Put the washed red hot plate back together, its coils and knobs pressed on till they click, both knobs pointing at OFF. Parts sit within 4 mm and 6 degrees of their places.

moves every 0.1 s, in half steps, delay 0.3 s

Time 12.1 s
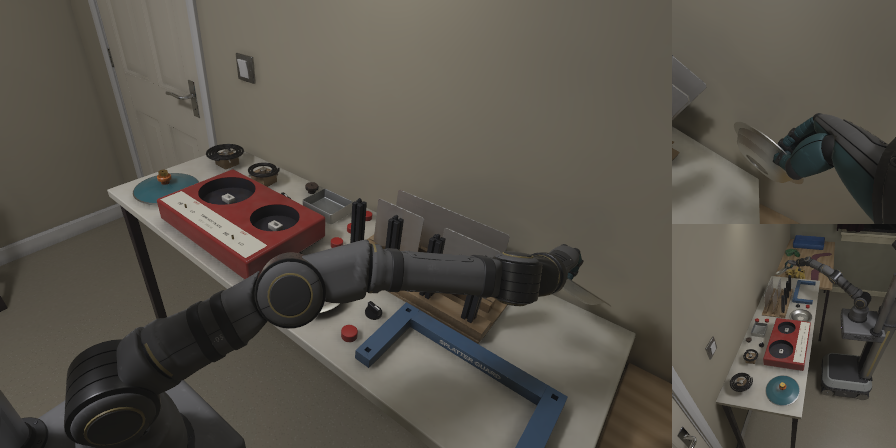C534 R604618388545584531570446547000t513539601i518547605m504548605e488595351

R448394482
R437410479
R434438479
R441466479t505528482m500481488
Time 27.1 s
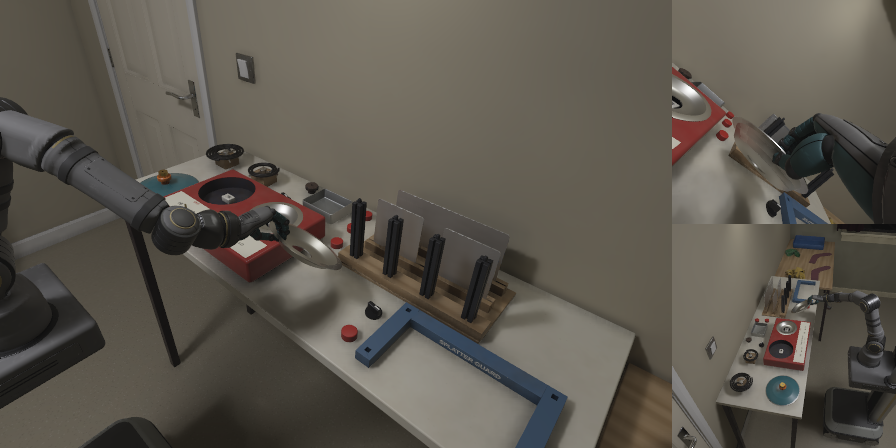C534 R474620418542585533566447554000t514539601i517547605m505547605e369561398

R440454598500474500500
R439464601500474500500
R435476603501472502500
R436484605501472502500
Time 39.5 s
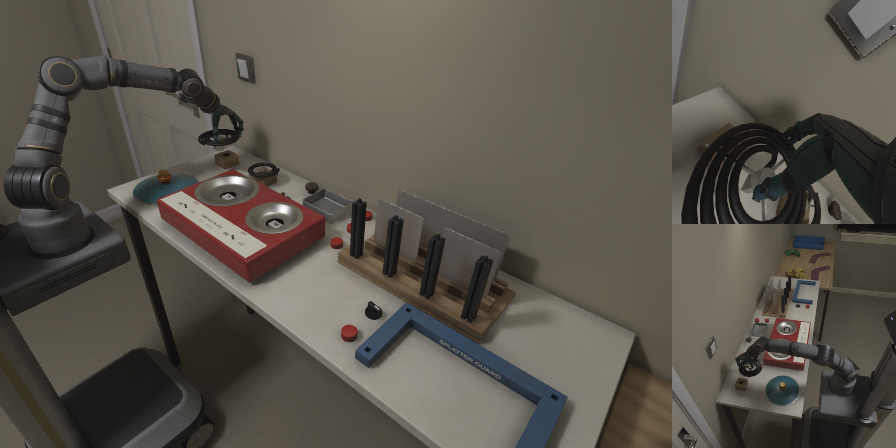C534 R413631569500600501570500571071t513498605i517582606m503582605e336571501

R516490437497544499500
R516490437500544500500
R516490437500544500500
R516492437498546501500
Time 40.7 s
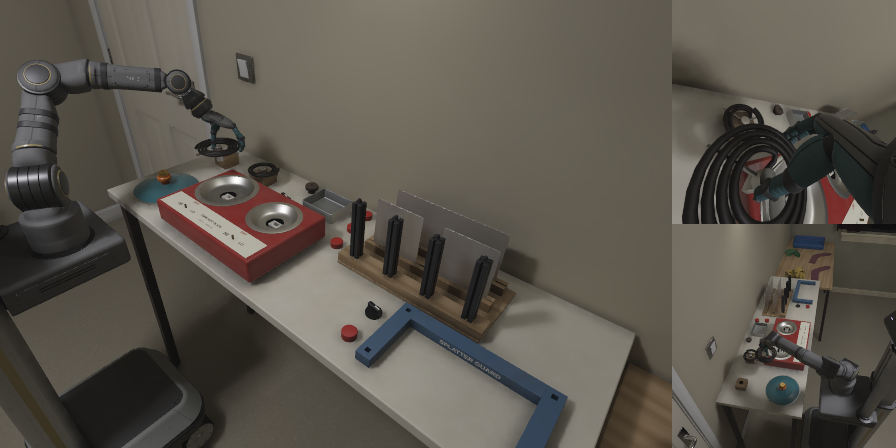C534 R422627535500600501600500492071t512498605i517582606m504582605e322576506

R519498433500544500500
R518500432500544500500
R518502429500546500500
R517506427498546501500
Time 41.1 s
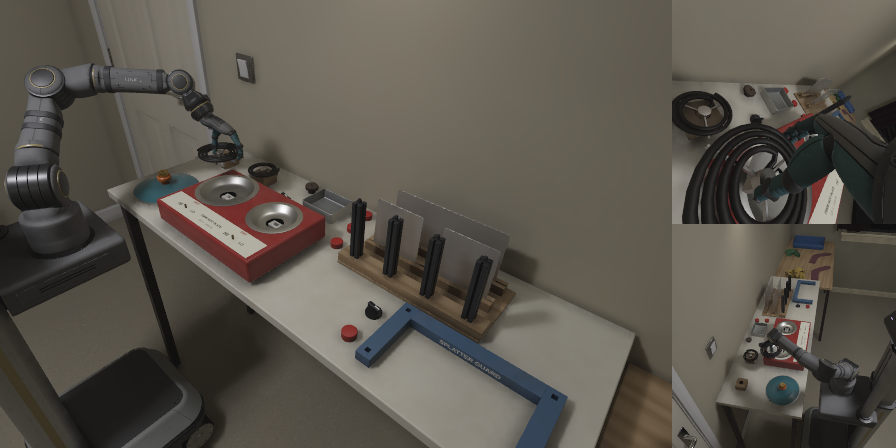C534 R425627522500600500593500463071t512498605i517582606m504582605e323580510

R518510429498544501500
R516524437500540500500
R513538451500532500500
R508552470500520500500
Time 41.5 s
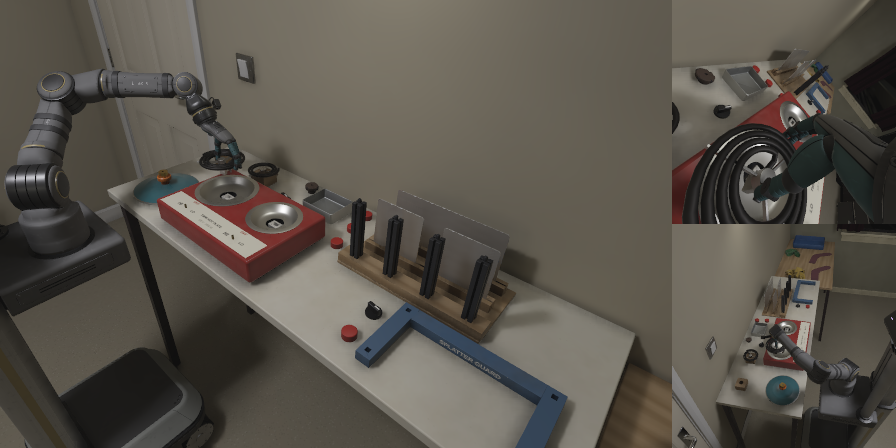C534 R428627510500600500578500438071t512498605i517582606m504582605e328584513

R504554486
R501538497
hold
hold
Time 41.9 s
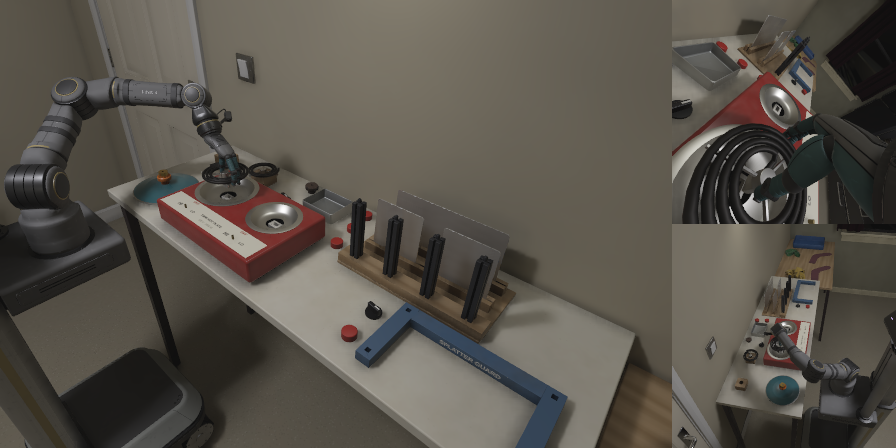C534 R430634500500600500563500422071t512498605i517582606m504582605e333588516

hold
hold
R502502499505500501500
R500508500508502502500
R500514500
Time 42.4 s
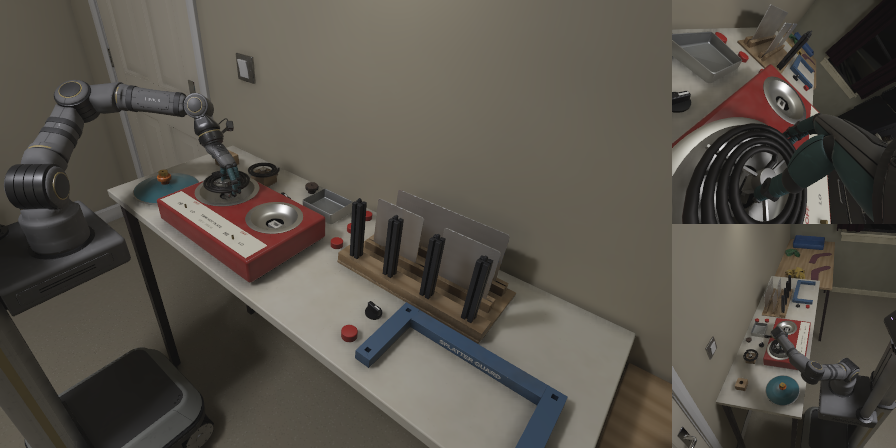C534 R430639500500600500563500422071t512498605i517582606m504582605e333590517

R500516500
R500516500
R502512499
R500510500t503546493
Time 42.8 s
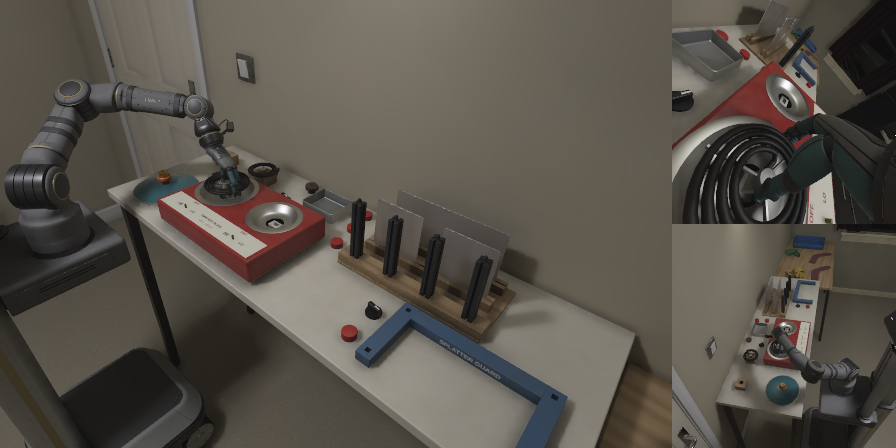C534 R430641500499600503562503422071t512498605i517582606m504582605e334589516

hold
hold
hold
R502502499t502535498i500478501m500487500
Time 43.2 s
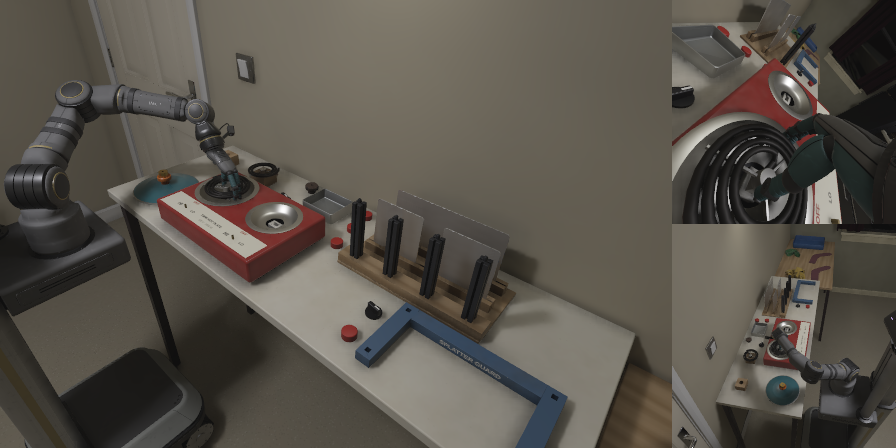C534 R430643500499600503562503421071t512498605i517582606m504582605e334590517

Rt501512501i500493501m500495500
Rt500499500i500501500m500501500
Rt500499500m500501500
R500492500i500501500m500501500
R502484499500500500500
R508476493495500499500i500499500
R512476486490500494500
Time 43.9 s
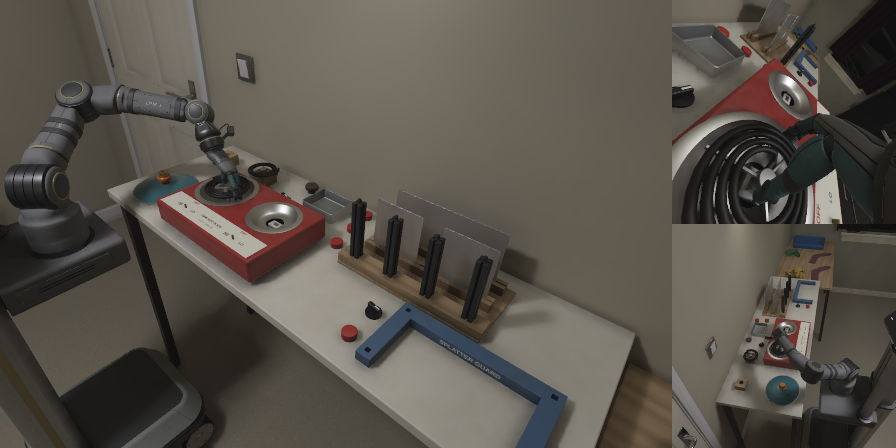C534 R430643500500600503562503422076t512495605i518584606m503583605e334590517

R515486482491500496500m500501500
R515500482t500499500i500501500
R512518486t500498500
R507532491t500498500i500501500m500501500
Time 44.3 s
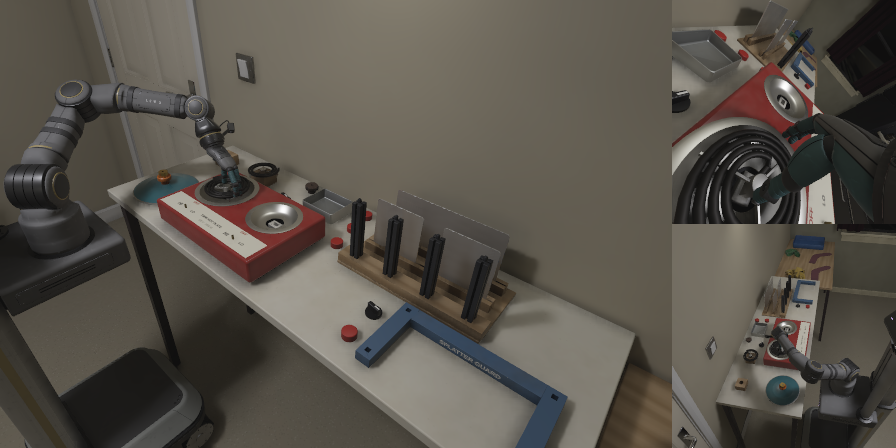C534 R431640499501600500562500421075t512496605i517583606m503584605e334590517

R502536496t500498500
R500540500t501501500
R499540503
Rt500505502
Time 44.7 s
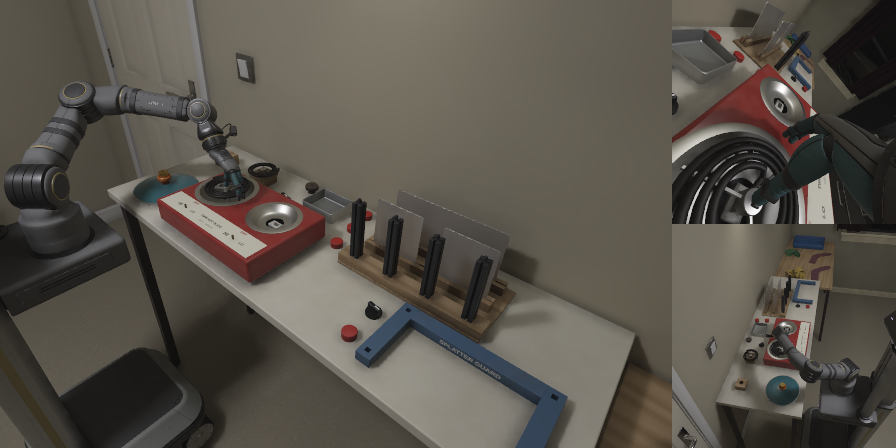C534 R434641496502600498562498421079t512493604i518585606m503585605e336590517

R496534509t500508503
R495526512t500510503
R494498510t500511503e482522513
R494474513t500512503
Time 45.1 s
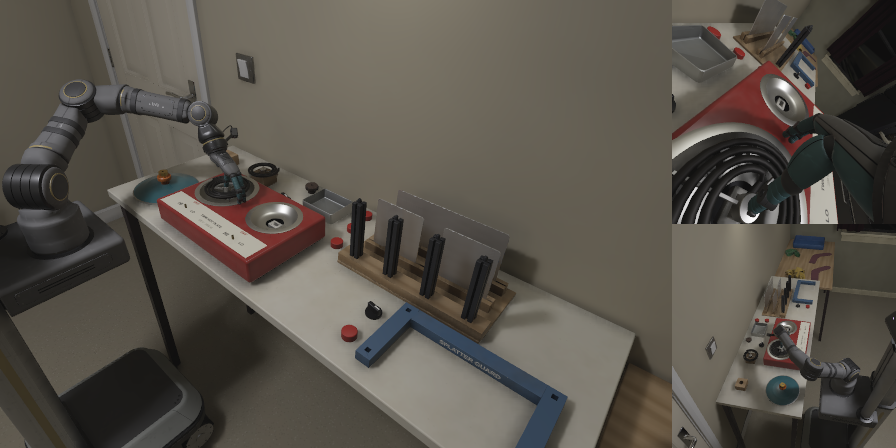C534 R434642494500600502562501421080t513487602i518585606m503585605e338589516

R487472522492498495500
R480484526497500499500
R483502522t500497500
R493510511t500495499
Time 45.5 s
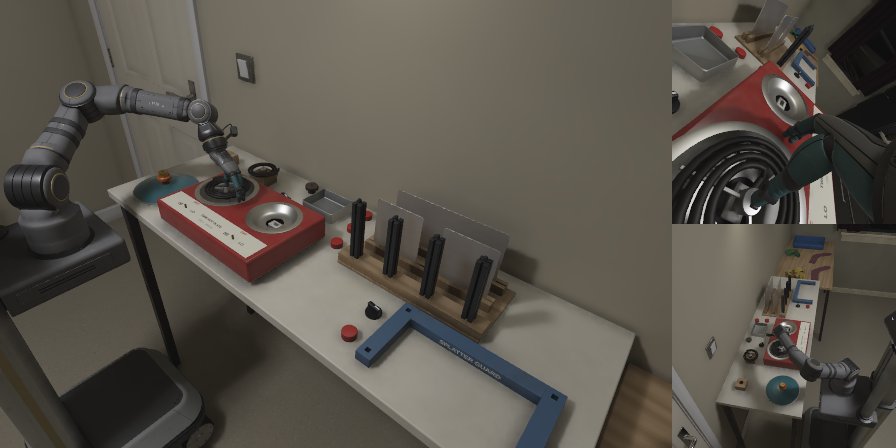C534 R433641496500600501562501421077t513495605i518585606m503585605e337590516

R499518503t500495499
R502522499t500497499
R502518499
hold
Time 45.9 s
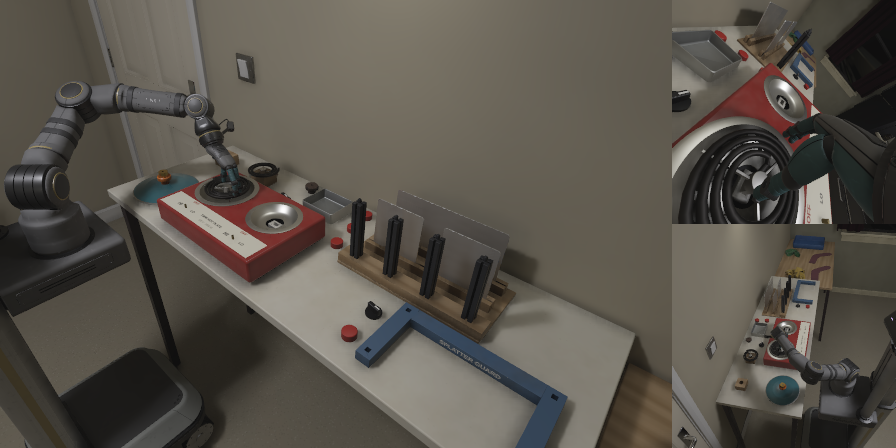C534 R430640500500600500562500421076t513497605i518585606m503585605e334590517

hold
hold
R500502500t500504500i500498500m500497500
R500504500t500506500i500496500m500495500
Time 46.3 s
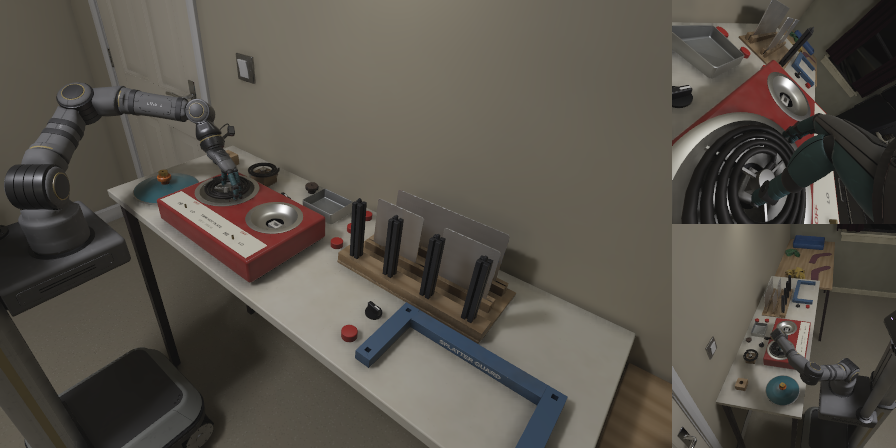C534 R430643500500600500562500421078t513494604i518585606m503585605e334591517

Rt500506500i500496500m500495500
R502500499t500502500i500499500m500499500
R502496499t500515502i500492502m500495501
R502492499t501528500i500482502m500490500
Rt502538498i499476502m500487500
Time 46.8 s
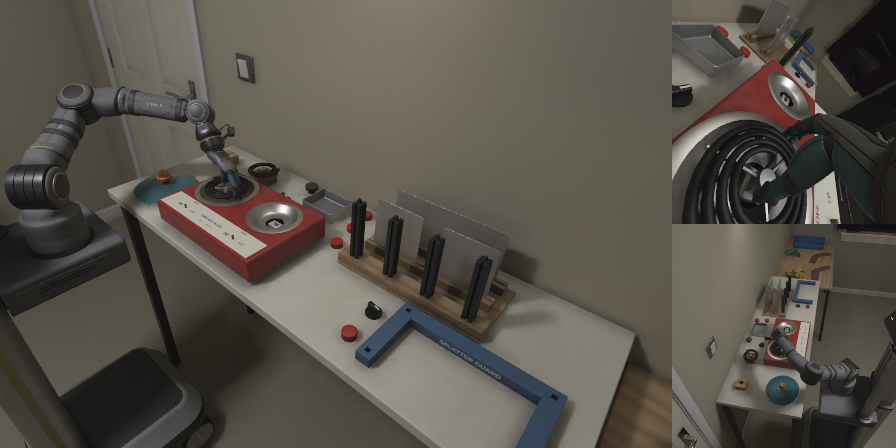C534 R430643500500600500562500421074t513497604i518583605m503583605e334592518

Rt502537497
Rt502538496i499476500m500487499
hold
hold
R501494497
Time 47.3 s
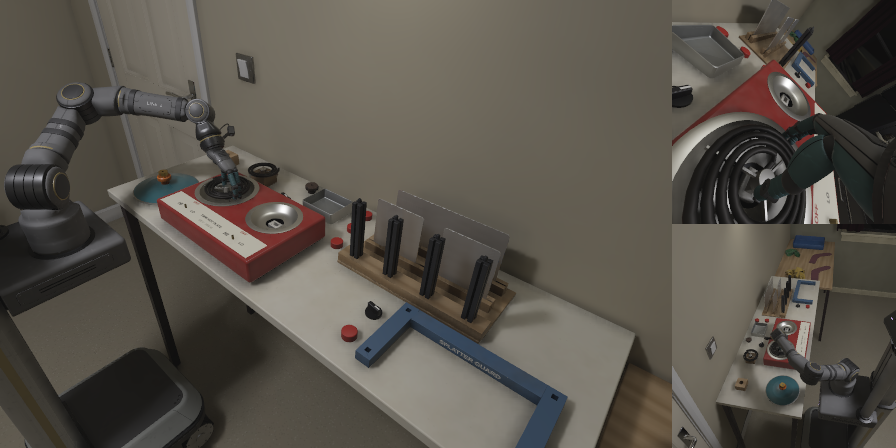C534 R430643500500600500562500421071t513498605i517582606m503582605e334591517

R501492497
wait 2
R502494499t501519500i500488501m500493500
R502498499t500501500i500500501m500500501
Rt500499500i500501500m500501500
R500496500t500499501i500502500m500502500
R500488500t500499501
R499478498
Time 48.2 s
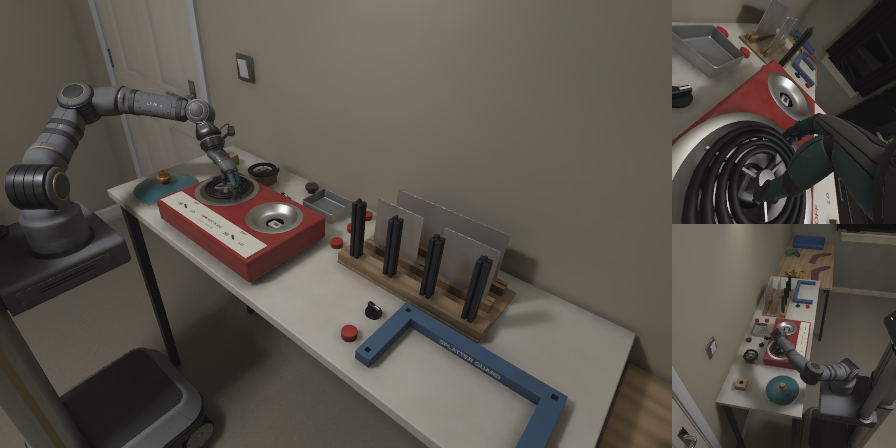C534 R430643500500600500562500421074t513496604i517583606m503583606e334591517

R499462498m500501500
R502454499
R502464499t500499500i500501500
R502482499
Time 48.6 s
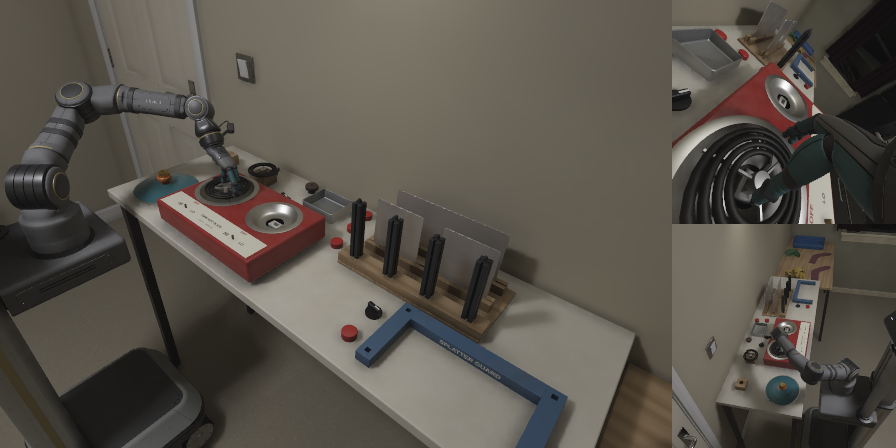C534 R430640500500600500562500421077t512495605i517584606m503584606e334591517

hold
hold
hold
R502492503504496491500t500502500m500498500
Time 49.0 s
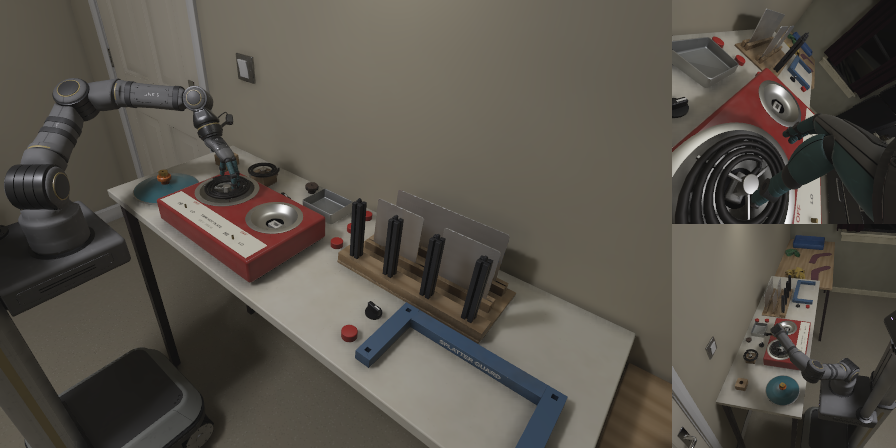C534 R430634500500600500562500421078t512494605i517585605m503585606e334588516

R502484508508492479500t500504500i500497500m500496500
R504480519512488470500t500504500m500496500
R507482531513484467500t500503500i500497500m500497500
R514488543512480465500t500499500m501500500
R519492552512478465500t500511501i500494501m500496500
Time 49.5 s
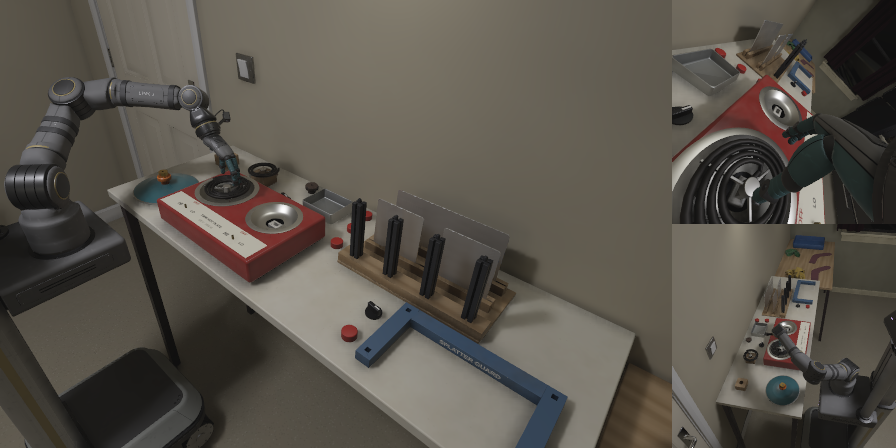C534 R431632501508600503564497423073t513497605i517583606m503582606e331588516

R523496563509472469500t500501500i500499500m500499500
R527500573505466476500t500508501i500496501m500497500
R530506582500462481500t501521499i500487500m500492499
R534510585496460486500t500499500i500501500m500499500
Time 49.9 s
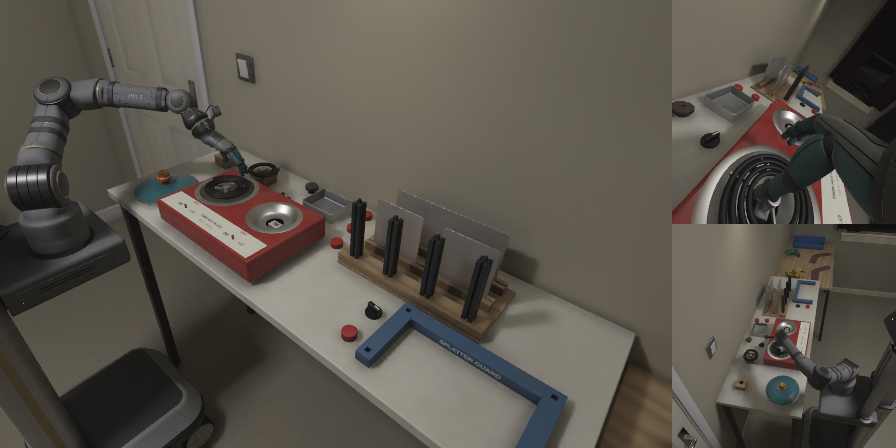C534 R434630509528595513572488432065t513502605i517579606m504579606e322588515

R535514586493460488500t500491499i500504499m500503500
R536516588490458492500
R535520586487460498500
R535524584486460504500t500497499e555500502
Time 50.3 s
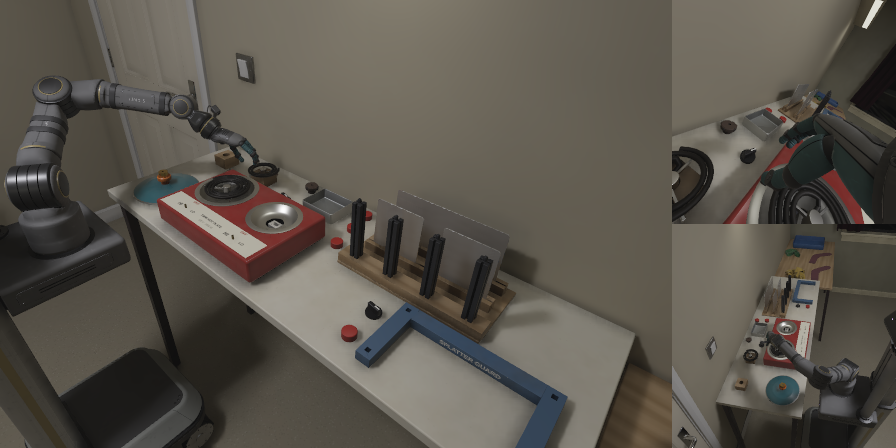C534 R439631525535591521584479451051t513511606i517574607m503575605e322587514

R532524574481466511500e562506503
R529524564479470519500e568512502
R523524551476476526500
R520524542475480529500
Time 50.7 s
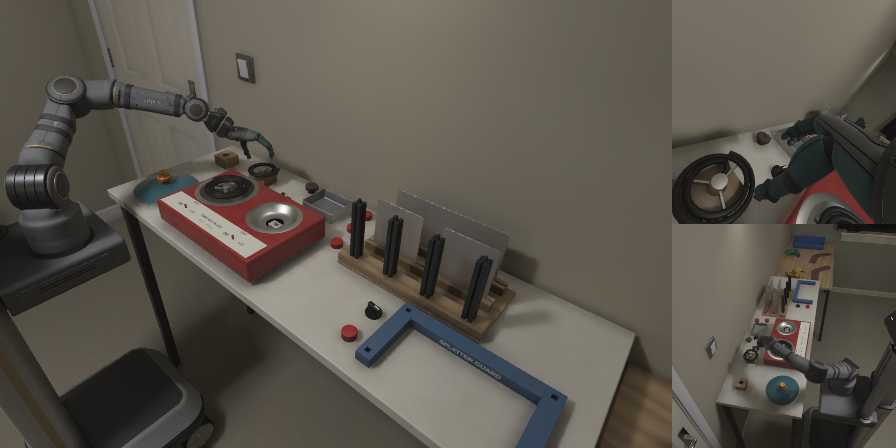C534 R445635541530593521594475475067t513499605i517579606m503579605e330586515

R516524530474484531500
R512528521478488529500
R508536509484492521500
R504544502493496511500
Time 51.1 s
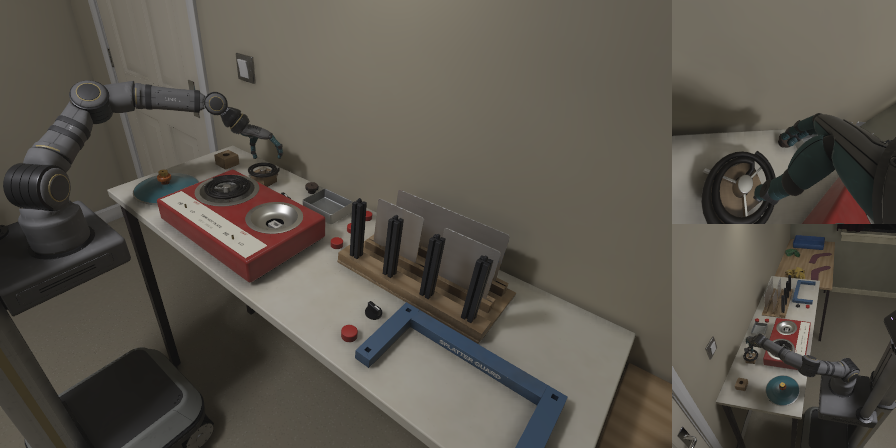C534 R449640550513599509599488493068t513499604i517579606m503580605e343589515

R502532499
R501516497
hold
hold
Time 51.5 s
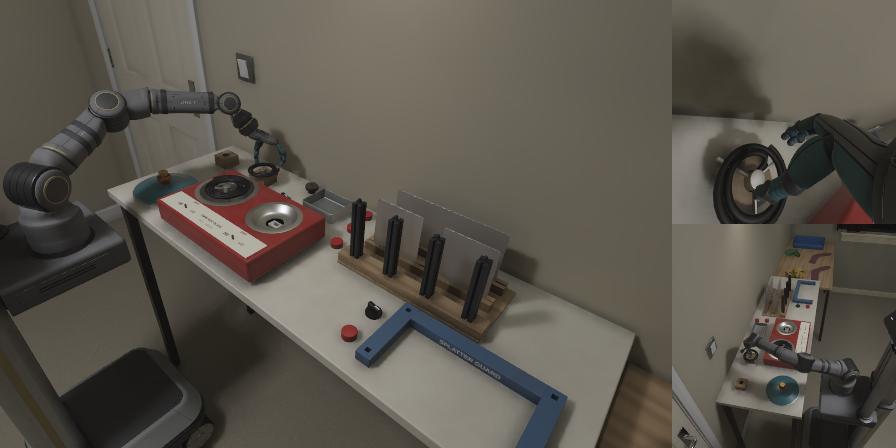C534 R450647552500600500600500498068t513499604i517579606m503580605e353595515

hold
R500510500
R500520500
R500524500
R500518500
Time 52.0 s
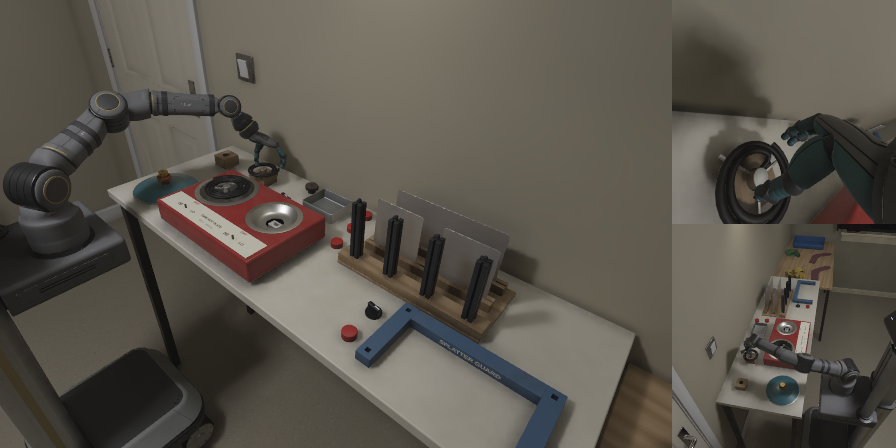C534 R450648552500600500600500498068t513499604i517579606m503580605e353595515

R502510499
R501504497
hold
hold
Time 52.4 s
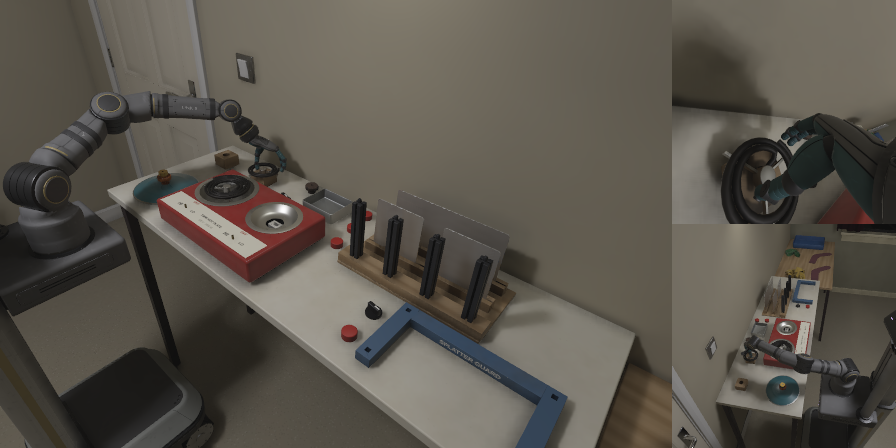C534 R449652552500600500600500498068t513499604i517579606m503580605e353597515

hold
R500500500t500503500i500499500m500497500
R500502500t500506500i500497500m500495500
hold
Rt500501500i500497500m500495500
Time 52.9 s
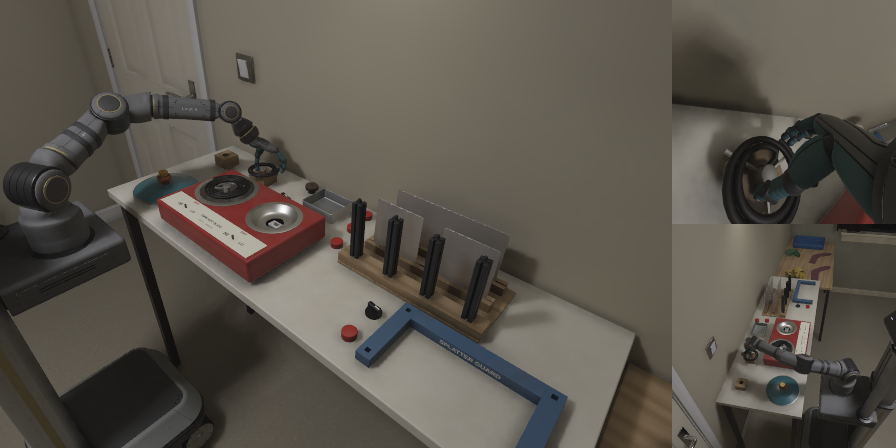C534 R449652552500600500600500498068t513499604i517579606m503579605e353597515

Rt500499500i500497500m500495500
R502496499m500500499
R502476499i500497500m500501500
R502452499i500497500
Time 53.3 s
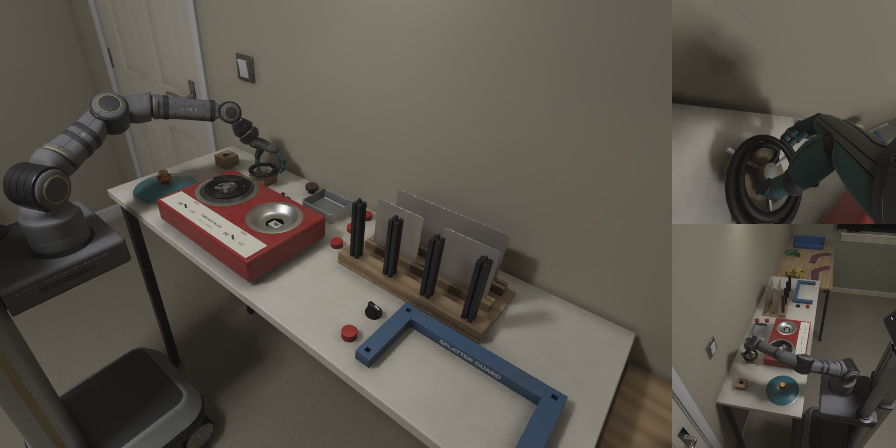C534 R449653552500600500600500498060t513503604i517576606m503575605e353597515

R501432497
R500426500i500497500
R500432500i501497500
R500444500i501496500
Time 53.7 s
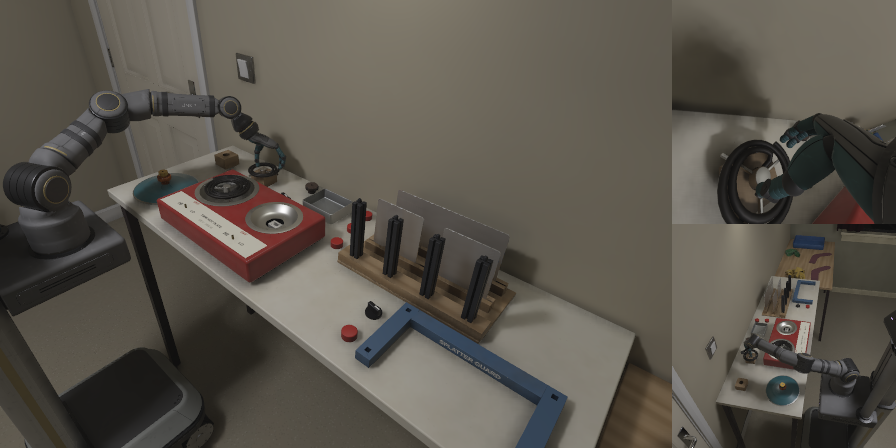C534 R450647552500600500600500498060t513501604i517573606m503575605e353595515

R501466497i500496500
R502484499i500496500
R502496499i500495500
Ri500495500
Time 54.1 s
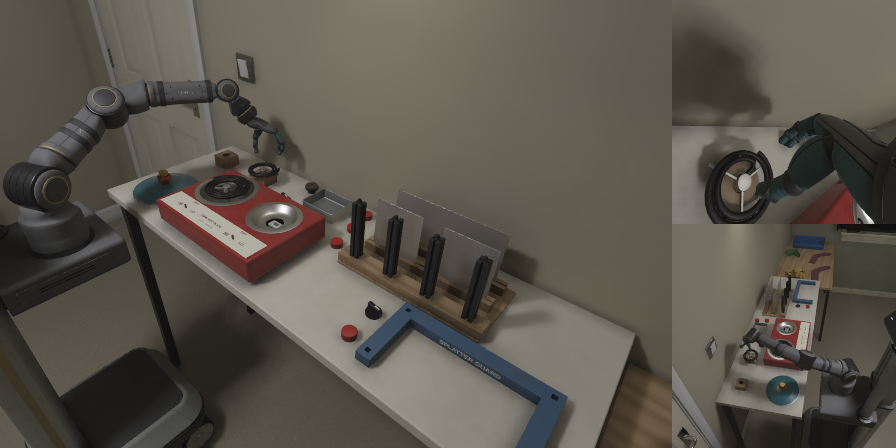C534 R449636552500600500600500498058t513502604i518569606m503575605e354592513

Ri500494500
Ri500494500
Ri500493500 B500497500
Ri500493500 B498490500
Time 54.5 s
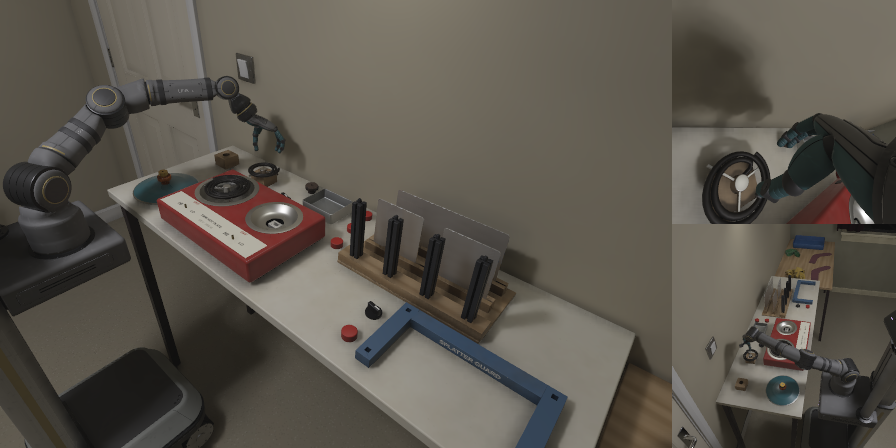C534 R450635552500600500600500498055t513502604i518563606m503575605e354591512

Ri500493500 B496479500
Ri500493500 B495468500
Ri500493499 B493457499
Ri500493499 B492449499
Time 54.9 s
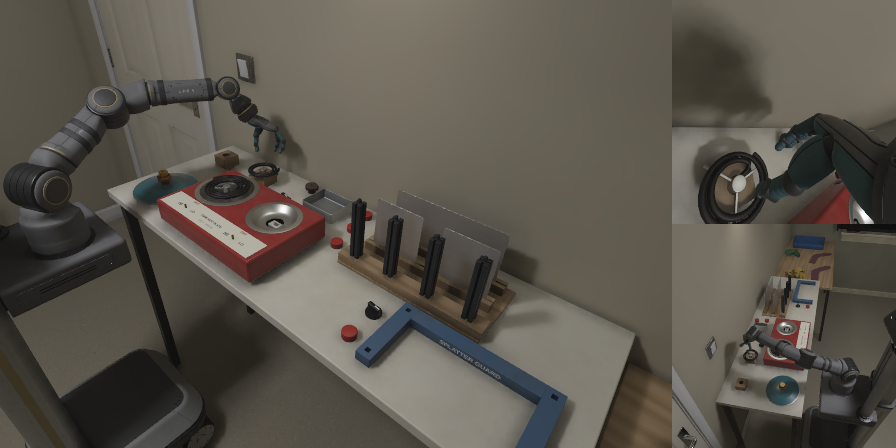C534 R451635550500600500600500498051t513502604i518555606m503575605e355591511

Ri500494500 B490442500
Ri500495500 B490437500
Rt500502500i500496500 B489433499
Rt501519499i499491495m500494499 B489432499
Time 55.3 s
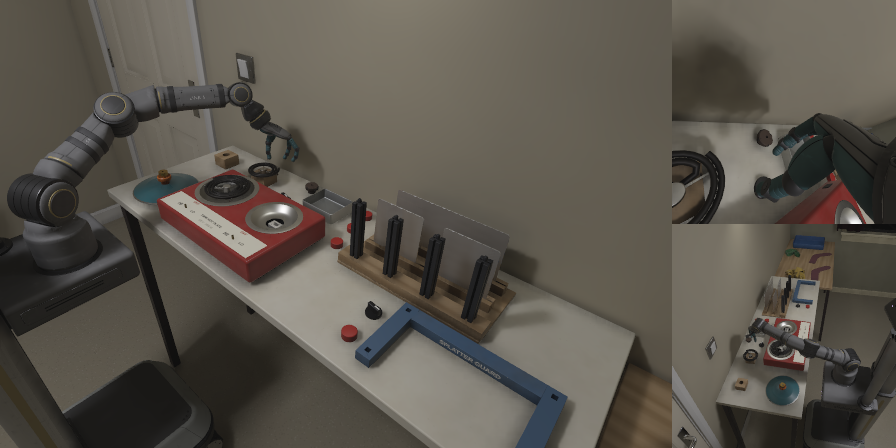C534 R464635535500600500600500498046t513502604i518547605m503575605e366591498

Rt500503500i500498500m500498500 B489433499
Rt500505500m500495500 B490437500
Rt500505500m500495500 B491441500
Rt500506500m500495500 B492448500
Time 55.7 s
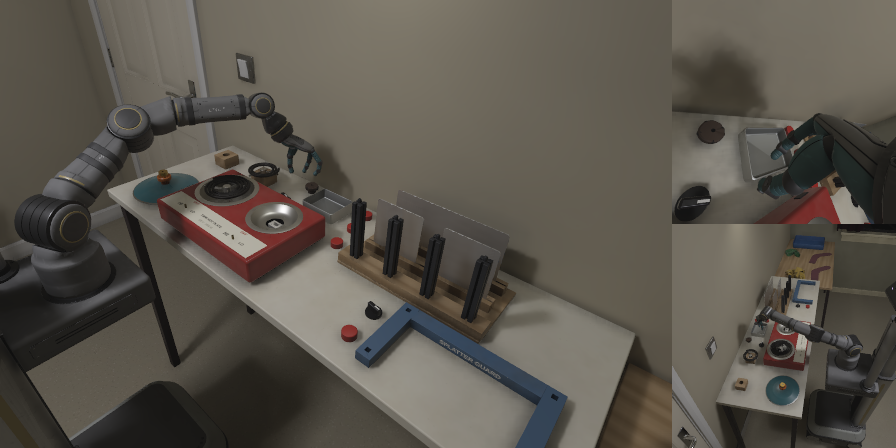C534 R482635512500600500600500498033t513510604i517539603m503573605e384591476

Rt500506500m500495500 B493456499
Rt500506500m500495500 B494466499
Rt500506500m500495500 B496476500
Rt500506500m500495500 B498488500
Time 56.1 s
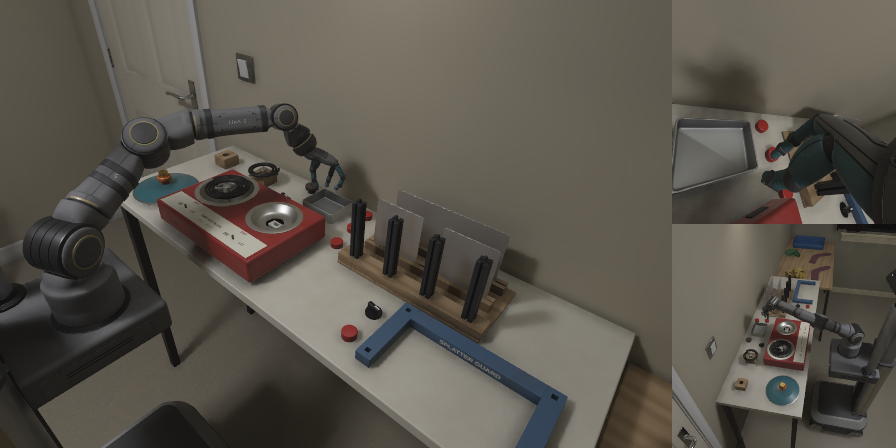C534 R498635493500600500600500498027t513515604i518542605m503568605e401591456

Rt500505500m500495500
Rt500505500m500495500
Rt500505500m500495500
Rt500505500m500495500
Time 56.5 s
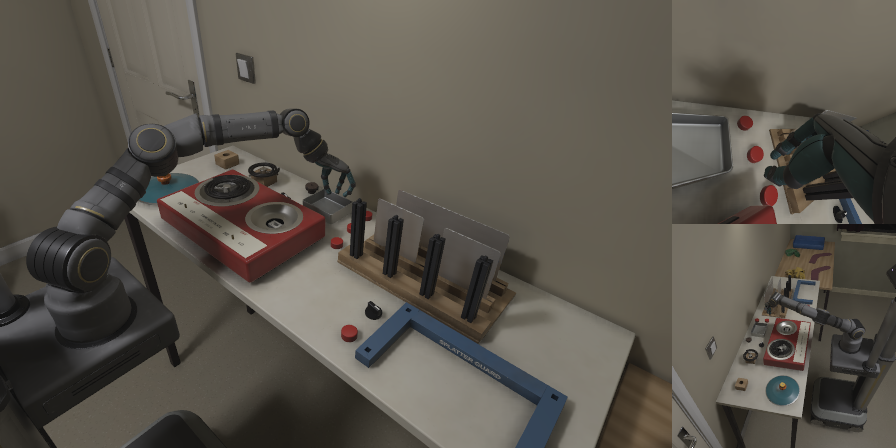C534 R504635486500600500600500497018t513521605i518542605m504562605e408591448

Rt499505500m500495500
Rt499505500m500495500
Rt500505500m500495500
Rt500505500m500495500
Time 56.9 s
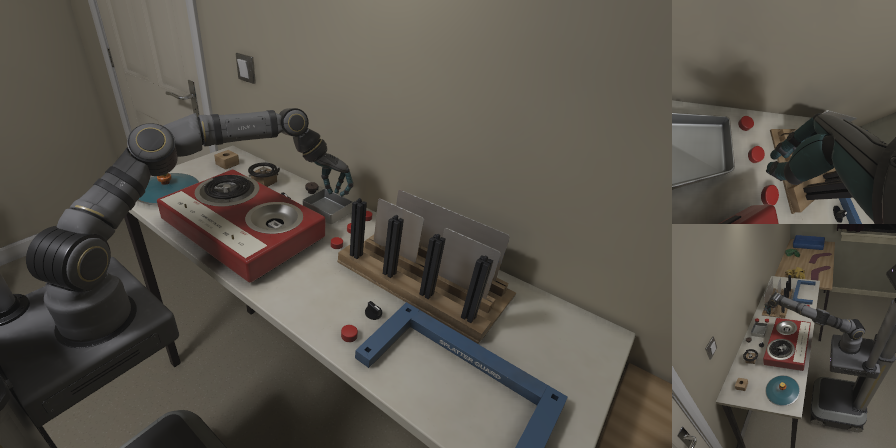C534 R503635487500600500600500497009t513527605i518542605m504556605e408591448

Rt500505500m500495500
Rt500505500m500495500
Rt500505500m500495500
R498496497500502500500m500495500
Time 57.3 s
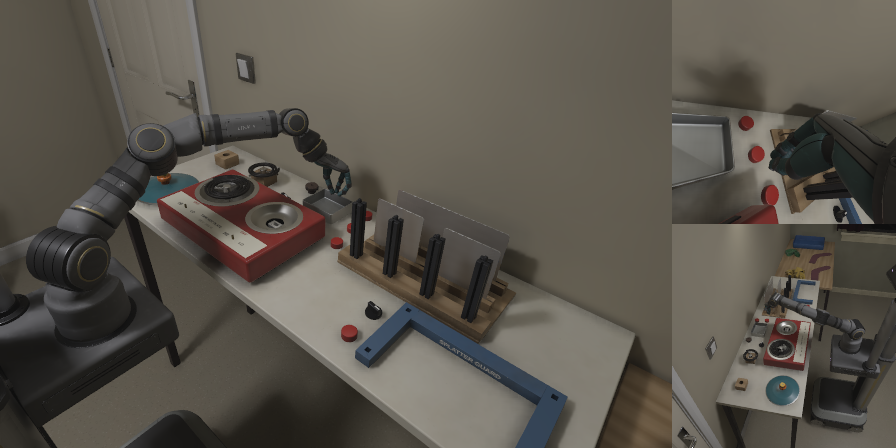C534 R503635487500600500600500497001t513532605i518542605m504550605e408591448

R489480493500512500500t501512496i499492497m500497498
R475464485500524500500t501505498i499497499m500500499
R458458476500534500500m500501500
R444464468500538500500t501504499i500497499
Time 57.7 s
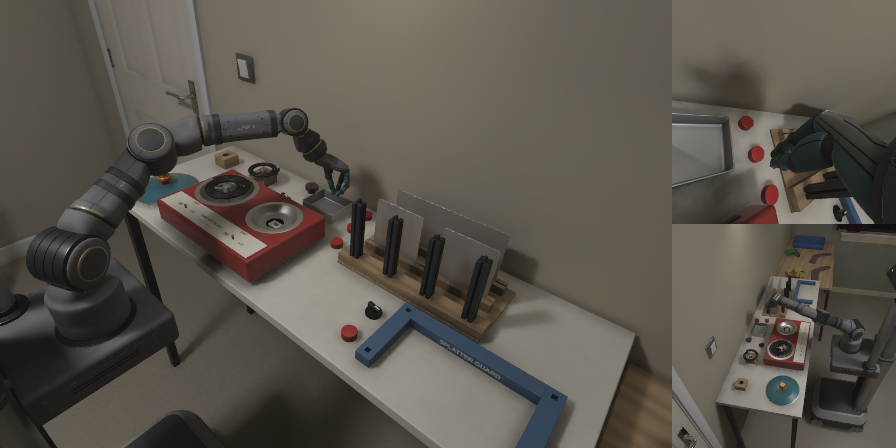C534 R503634487500600500600500497000t512535605i518543606m504544605e408591448

R437472465500542500500t501505498i500496498m500499500
R437480465500542500500
R437488465498544501500i499496499
R437492465498544501500
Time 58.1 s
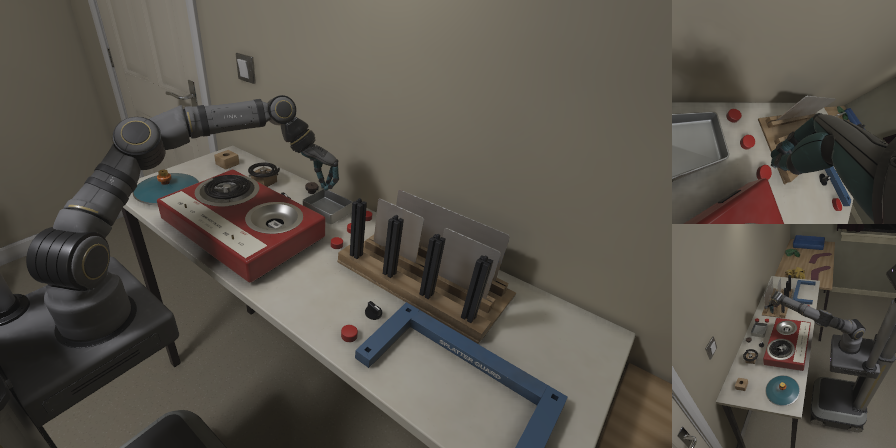C534 R495628482500600501597500476000t512536605i518543606m504545605e401588449

R436496463498544501500i500496499
R435502464498542501500e450506509
R434510462498542501500e450510509
R436520463498542501500e452514510
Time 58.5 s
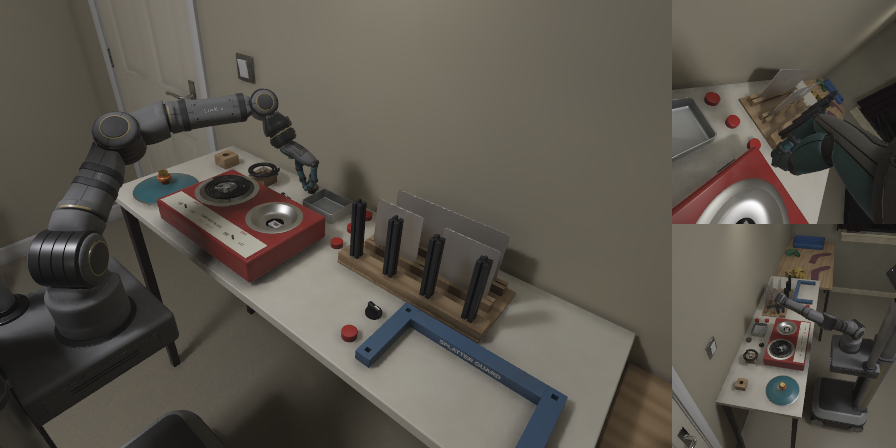C534 R483625476501600501587500450000t512537604i518543606m504544605e391586450

R448538470500536500500
R464554479498528501500t501504499i499497499
R482560490499516503500
R495554496499508503500
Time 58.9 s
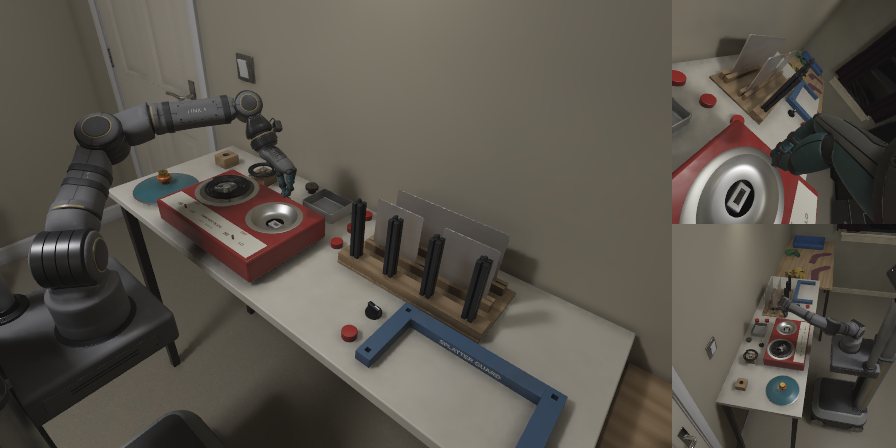C534 R471627469501600500570500429000t512537604i519543606m503544605e381587451

R501536497
hold
hold
hold
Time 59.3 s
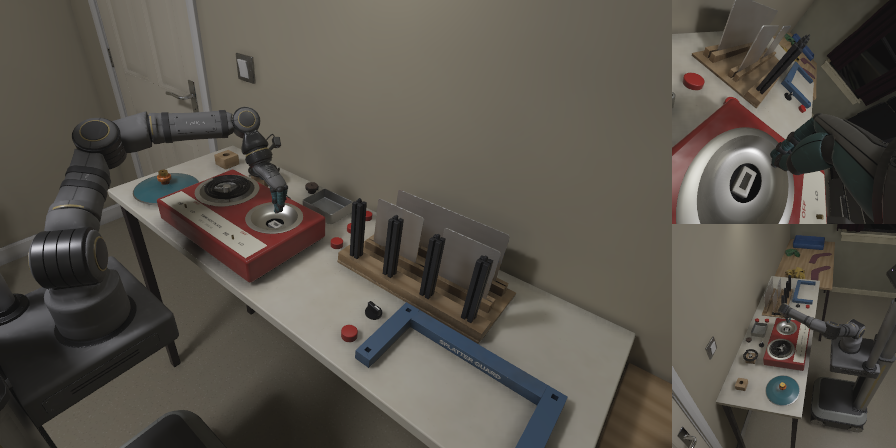C534 R468638467500600500563500422000t512536604i518543606m504544605e378591453

hold
hold
Rt501504498
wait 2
R502480499
R502464499t500498500i500503501m500504501
R502466499t500483502i502518503m500514502
Rt500469501i501531501m500529501
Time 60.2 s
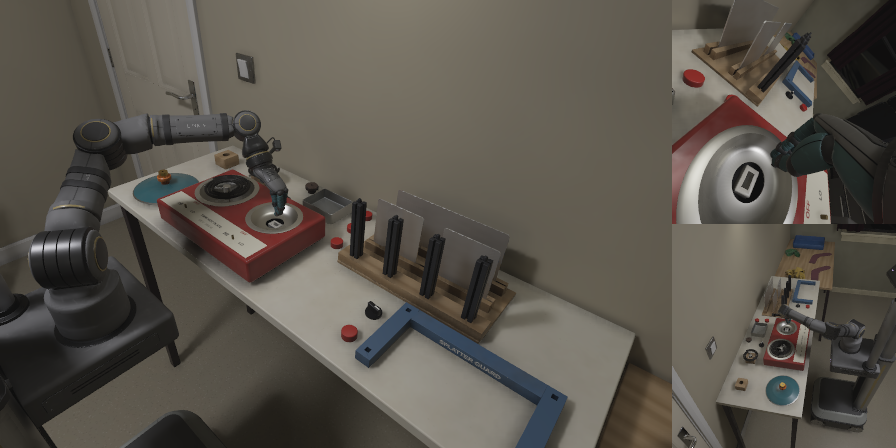C534 R468639467500600500563500422000t512536604i518543606m504544605e378592454

R502496499t501469500i500529499m500524500
Ri499521498m500519499
Ri499512497m500509499
Ri499504498
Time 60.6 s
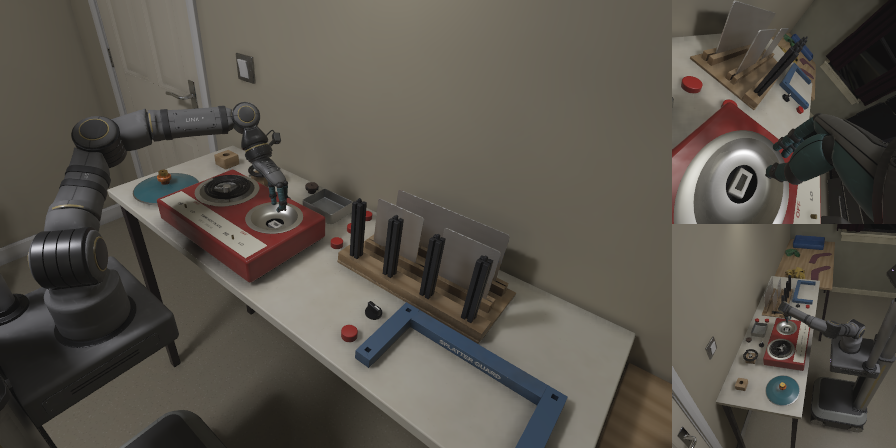C534 R468634467500600500563500422033t512517606i519562609m503563607e378590453

Rt500499500 B503503500
B511513500
B521525501
B528534501
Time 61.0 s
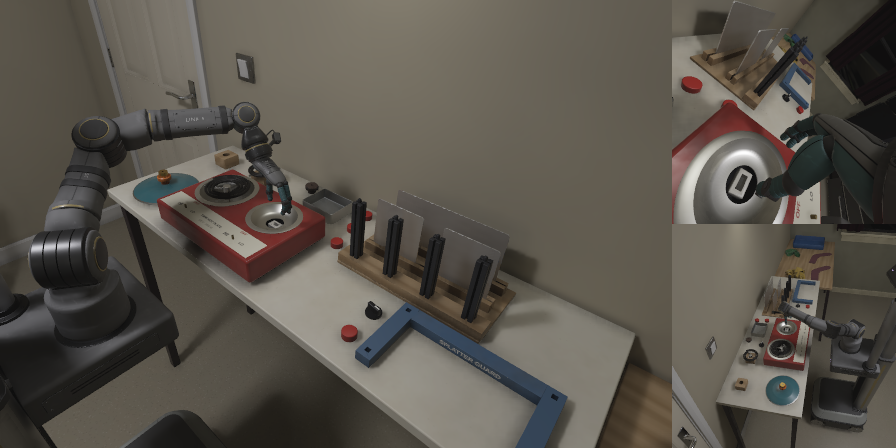C534 R468634467500600500563500422062t512502604i518577606m503576606e378590453

B529535501
B524528501
B514516501
hold
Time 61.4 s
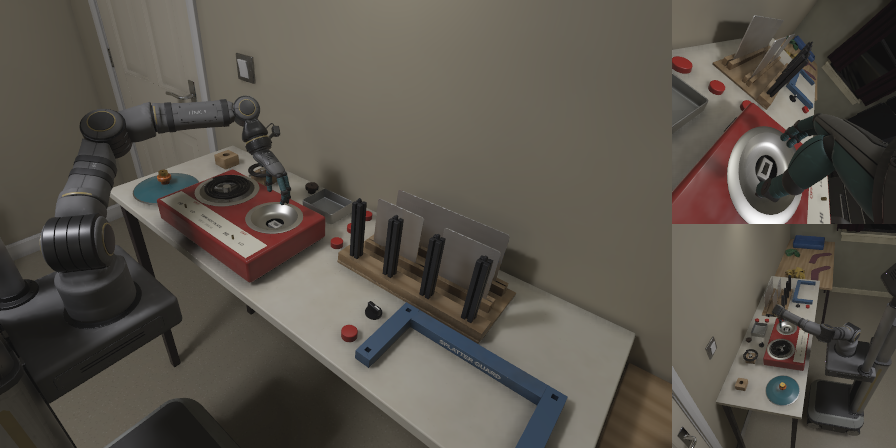C534 R465634482500600500563500422061t512502605i518576605m503576606e376590464

hold
hold
hold
hold
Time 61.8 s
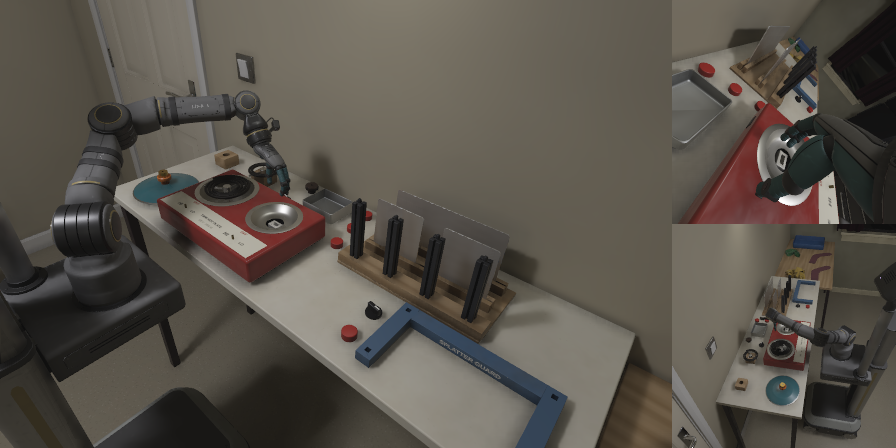C534 R464634490500600500563500422061t512502605i518576605m503576606e375590475

hold
R502498499500498500500
R499490505504490495500
R495482515507480491500
R490478527509472488500
